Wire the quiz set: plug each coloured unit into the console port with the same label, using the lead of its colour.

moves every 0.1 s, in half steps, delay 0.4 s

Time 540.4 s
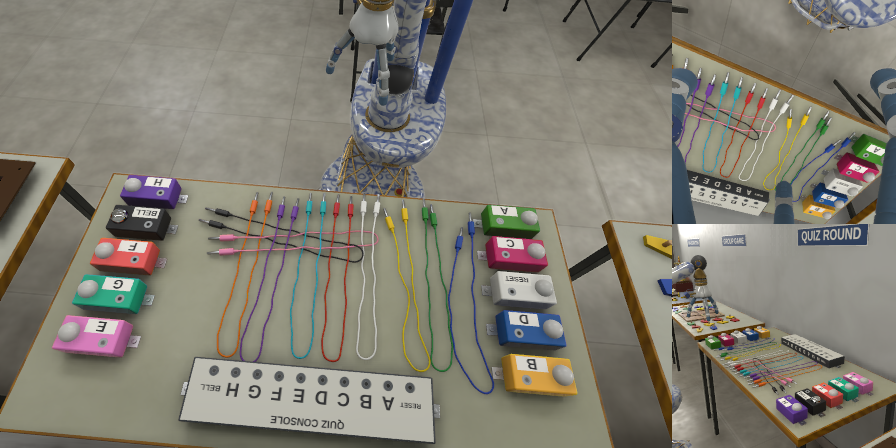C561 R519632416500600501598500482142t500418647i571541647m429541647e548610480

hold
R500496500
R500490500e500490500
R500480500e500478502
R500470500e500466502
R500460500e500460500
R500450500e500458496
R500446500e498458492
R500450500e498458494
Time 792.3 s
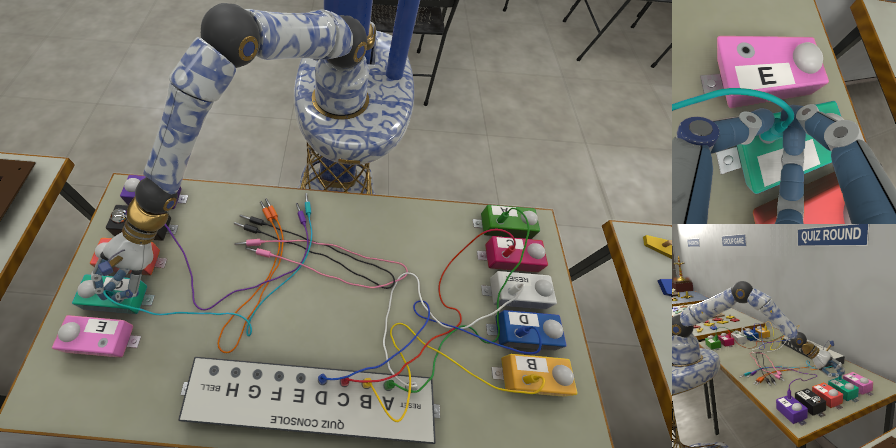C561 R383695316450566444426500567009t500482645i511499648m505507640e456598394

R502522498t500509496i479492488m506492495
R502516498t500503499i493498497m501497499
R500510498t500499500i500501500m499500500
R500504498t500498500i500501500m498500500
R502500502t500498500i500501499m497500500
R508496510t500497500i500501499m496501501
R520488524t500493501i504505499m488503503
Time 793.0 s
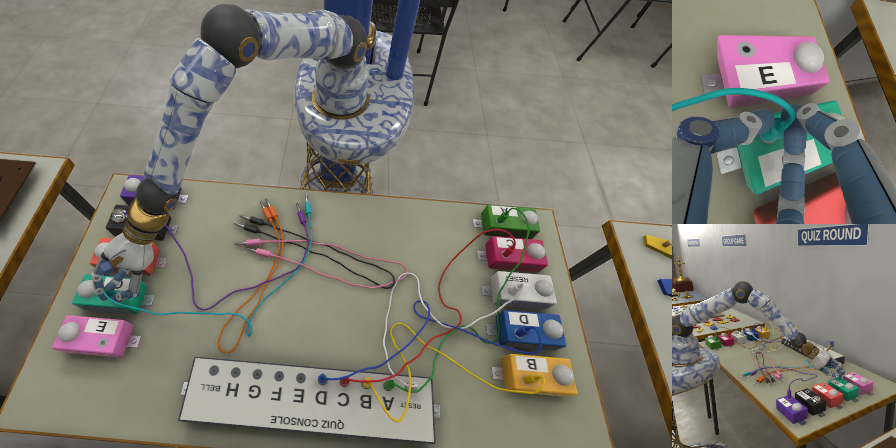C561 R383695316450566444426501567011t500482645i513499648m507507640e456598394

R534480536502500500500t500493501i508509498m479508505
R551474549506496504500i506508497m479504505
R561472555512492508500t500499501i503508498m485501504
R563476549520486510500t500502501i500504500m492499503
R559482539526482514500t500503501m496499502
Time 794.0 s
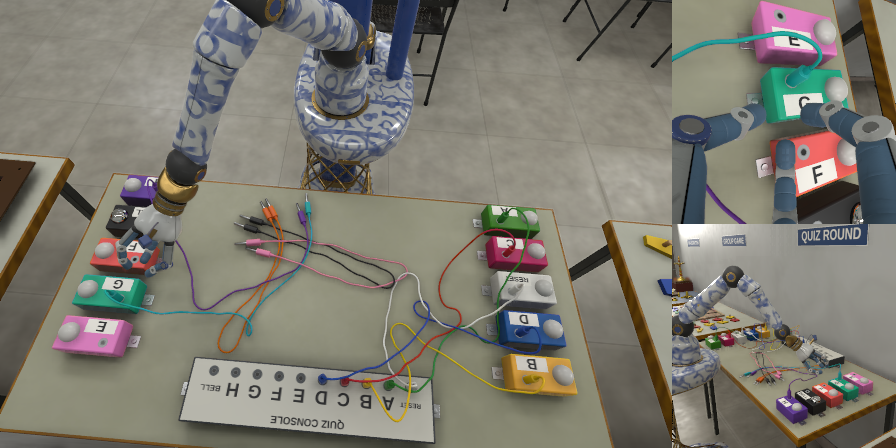C561 R400688331450569448420486559032t500475647i522512646m481512646e470581398

R538498509534482512500
R538500509536482512500
R540500507536484510500
R538500509536484508500
R538498509536482506500
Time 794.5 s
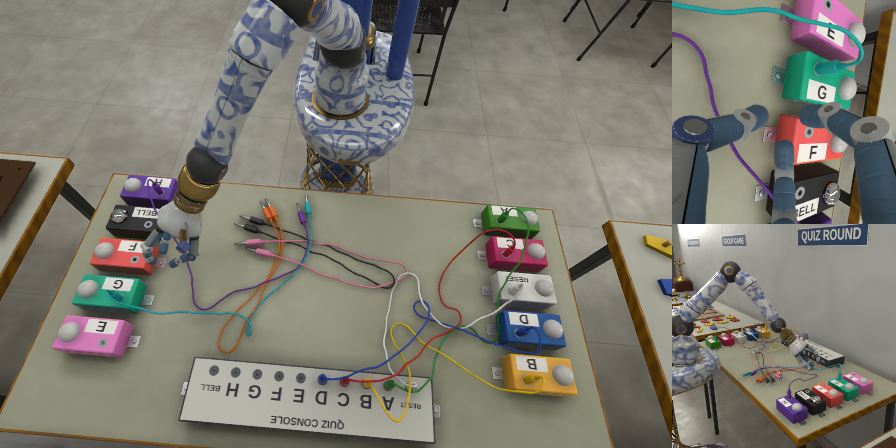C561 R410687334449576460415461535030t500477646i520512646m480512647e485578393

R540498509534480504500e518494502
R540498509532480500500e504490510
R538500511530478494500
R540500511528474490500
R538498511524470486500
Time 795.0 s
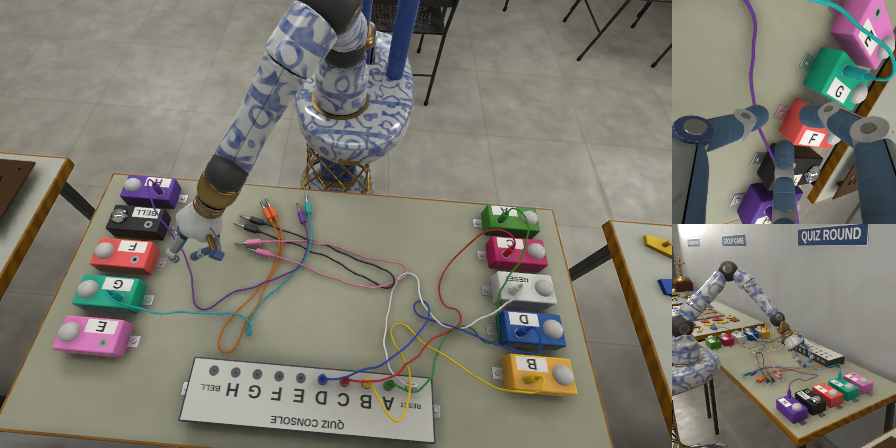C561 R420687337447582477415447506030t500477646i520511646m480512647e499579389

R536498510520470484500
R534500510516468482500
R536500510514466480500
R536500510514466480500
R534498510512466482500
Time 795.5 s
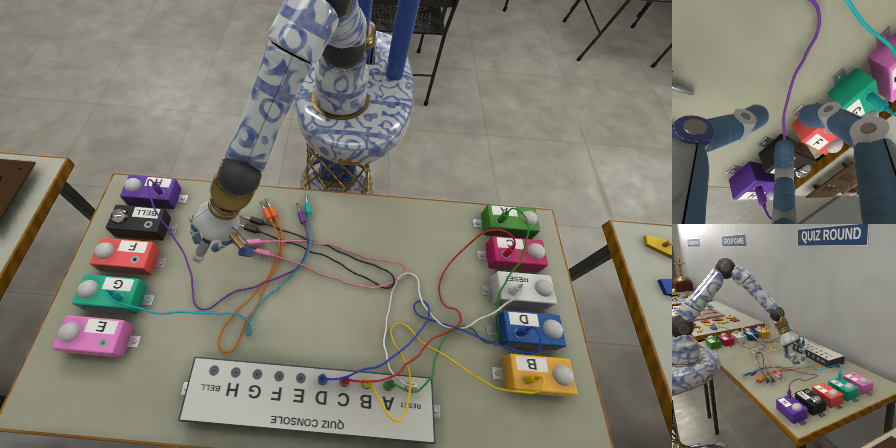C561 R431687340455589488416454473030t500477646i520511646m480512647e496575394

R534500510512466484500
R534500510512466484500
R534502510510464484500
R536504510510464486500
R536514510510462488500
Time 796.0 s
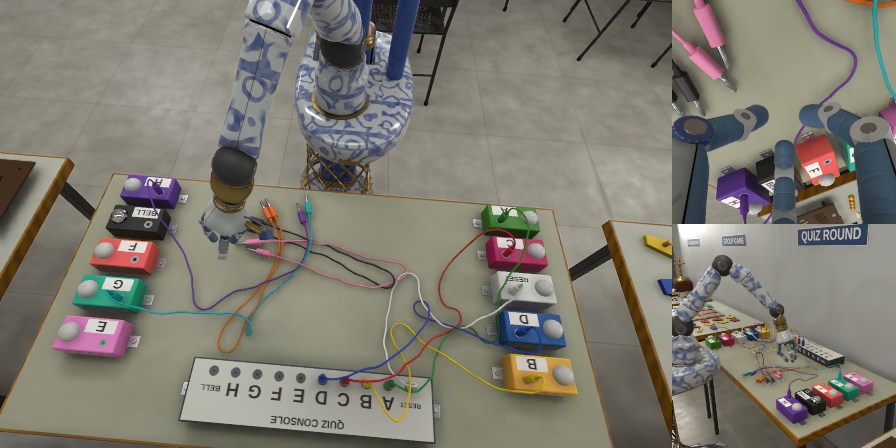C561 R441687343473596490423472443030t500477646i520511646m480512647e487571402

R538526511510462488500
R538540511510464490500
R538550511512464494500
R534552508512470498500
R526550506510478500500
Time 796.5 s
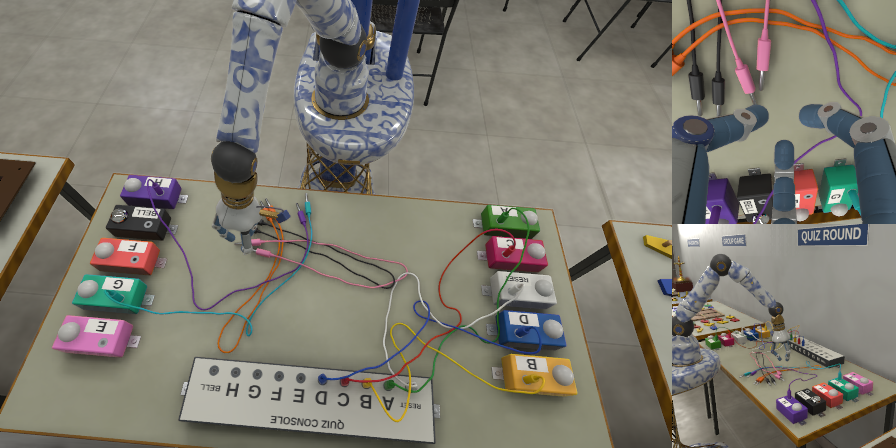C561 R451688346488599493444488418030t500477646i520511646m480512647e481570405

R516538504506486500500
R508522502
R502510500
hold
R500500500
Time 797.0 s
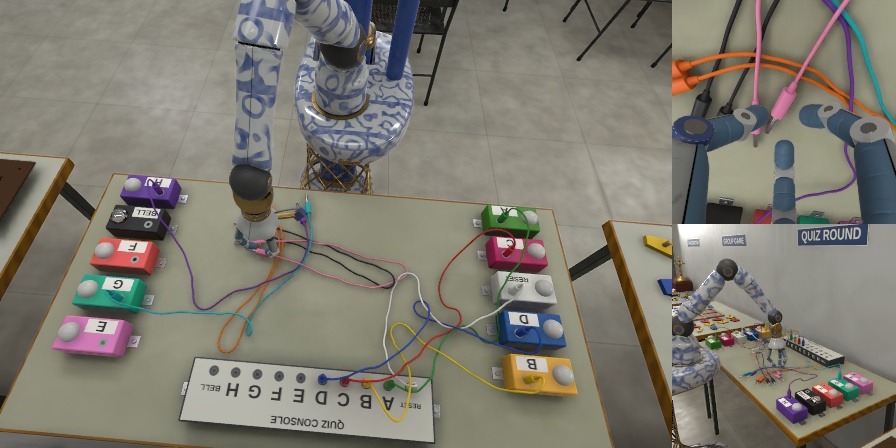C561 R460700348494600501469499405030t500477646i520511646m480512647e478576399

hold
hold
R494502498
R490508496500498502500
R484516492500496502500
R482520492500496500500
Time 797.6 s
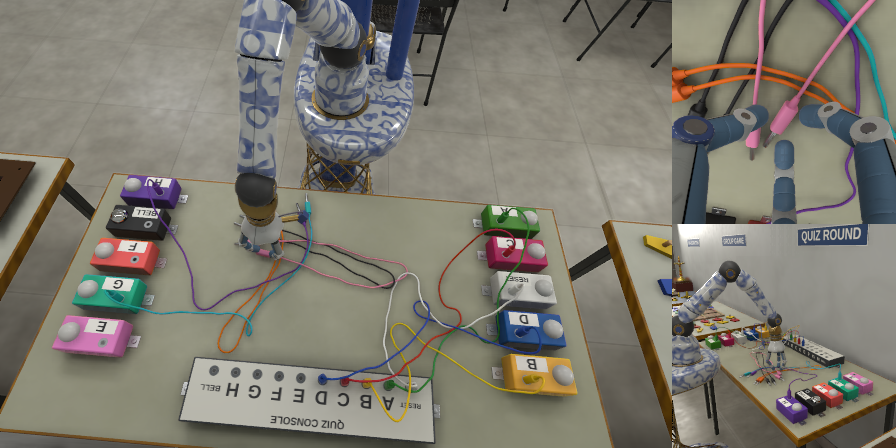C561 R461704349494600502472500404030t500477646i520511646m480512647e478577398

R486524494500498500500
R494524498
R500518498
R500510498t500502500i498499500m503498500
R500506500t500508500i493496500m508495500
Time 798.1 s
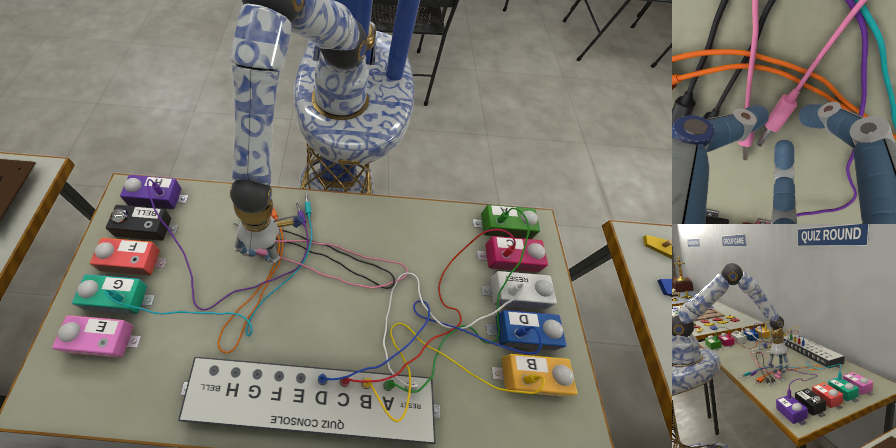C561 R458707347493600502474500403030t500477646i520511646m480512647e476580396

R500504500t500511500i490494500m510494500
R500502500t500502499i497498499m504498498
Rt500507496i491495495m510494494
Rt500513492i483490489m517489488
Rt500516491i481489487m519488487
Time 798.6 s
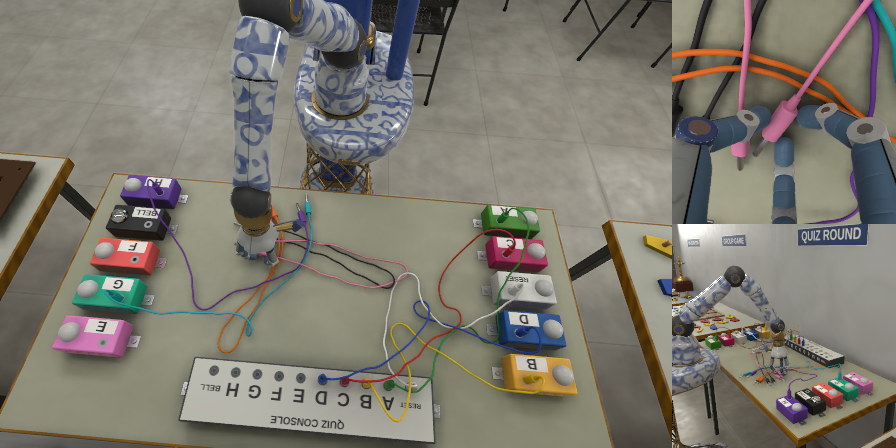C561 R458711347493600502474500403022t500481647i517510647m484509647e475583393

Ri484489490m516489489
R500500500t500517492i484489490m516488489
Ri485489491
hold
R500498500
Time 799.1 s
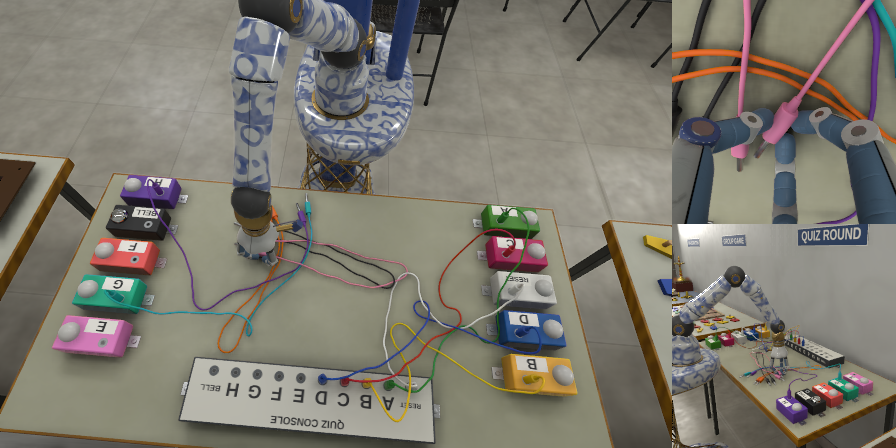C561 R458711347493600502474500403015t500482645i512508644m489508645e475583393

R500486500
R500466500i486488490m515487489
R498436500
R496410498498502500500
R484396492494508500500t500516492i483489489m518489488
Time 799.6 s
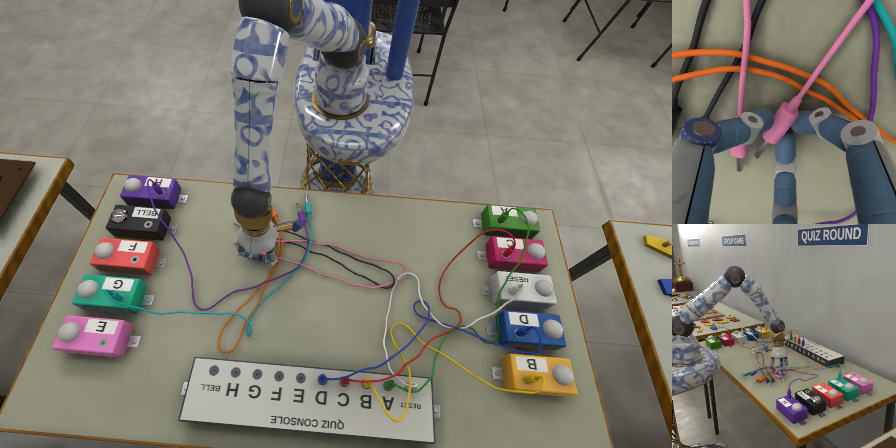C561 R458711347493600502474500403014t500483646i512508645m489508645e475583393

R472392482492512500500
R458396473488518500500
R450402467484524500500e495478538
R444406463480526500500m516488489
R441414459480528502500
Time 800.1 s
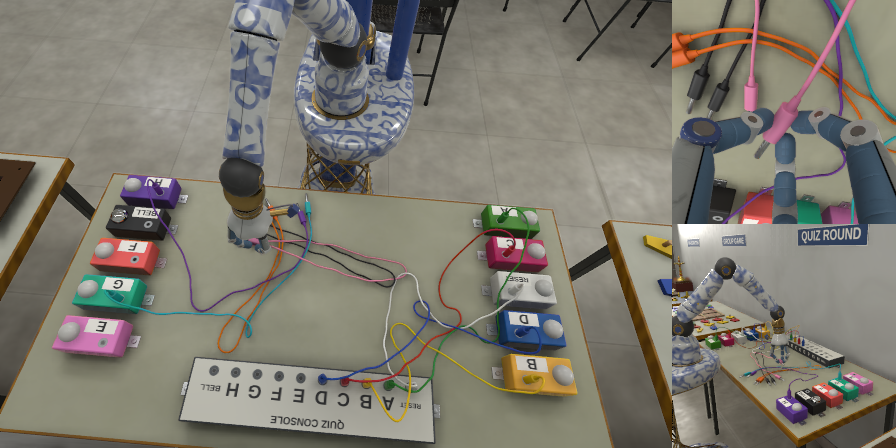C561 R455690345493600499471497405014t500482646i512508645m490508645e478573402

R437432457478530502500
R433454453476532502500
R431476453474532504500
R433492453474530504500
R433498453474530506500
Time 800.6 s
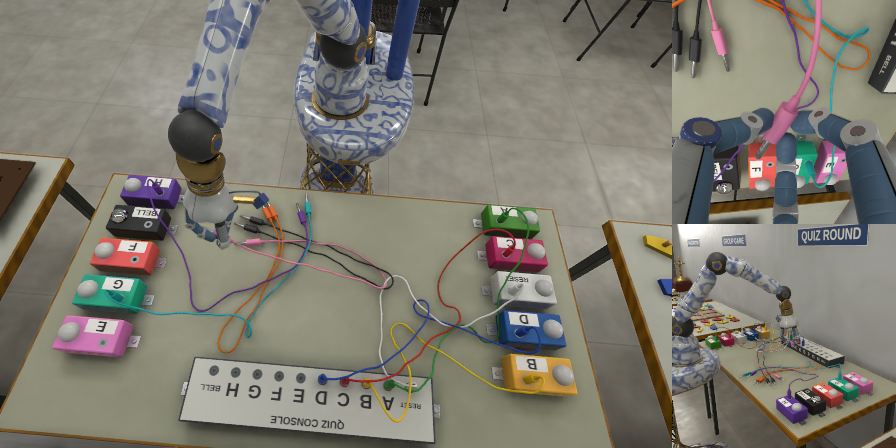C561 R441666335490598485450482415014t500482646i512508645m490508645e478568411

R433502453472530506500
R433502453472530506500
R433502455472530506500
R433502453472530506500i483490489m515487489
R433500451470528506500
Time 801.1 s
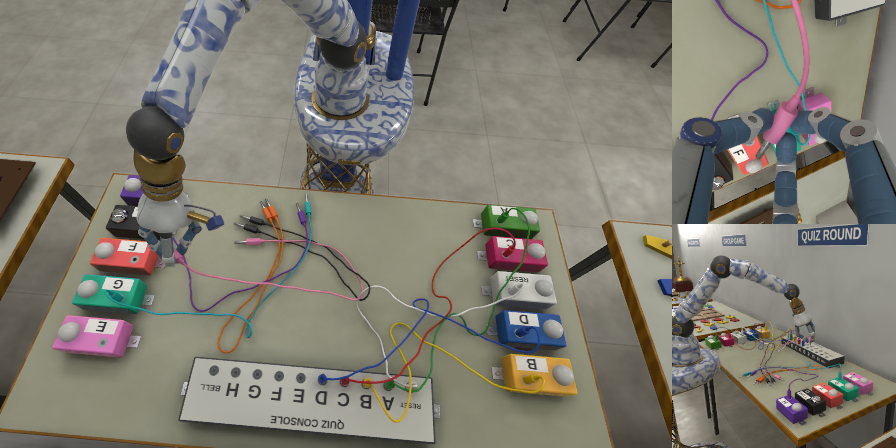C561 R423661322481593467430464439014t500482646i512507644m490508645e474571409

R435502451468526506500
R433502451466526504500
R431502451466524502500
R431504453464522500500
R437504457464522498500
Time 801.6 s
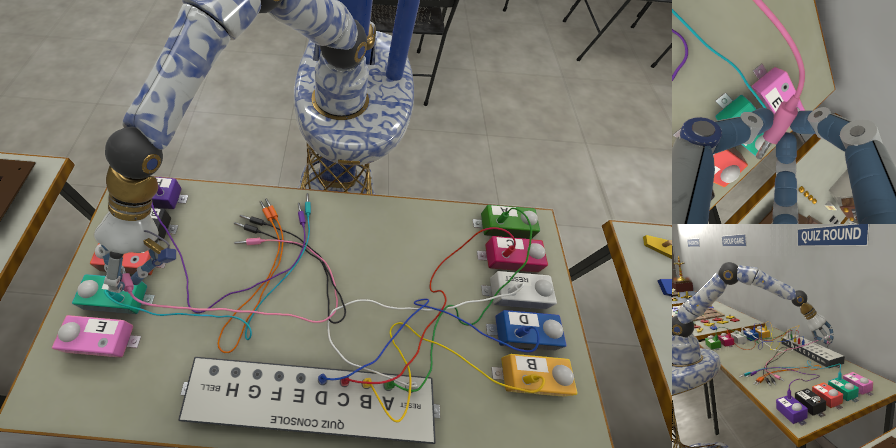C561 R405661309467581452419449470014t500482646i512507644m490508645e469578402

R446504463464520496500
R462504473464520496500
R478504488462520495500i484491490m515486489
R492504496464520496500
R498506502466520494500
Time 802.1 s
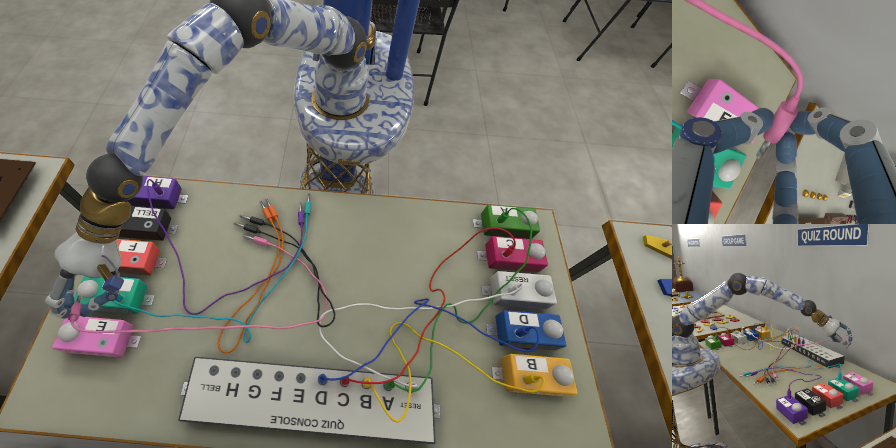C561 R387661297456565438416447504013t500482646i511507644m490508645e462590396

R502512500466520492500
R502518500464522492500
R500530500466522492500
R498540500466522492500e490534484
R498546498468522492500e490542480
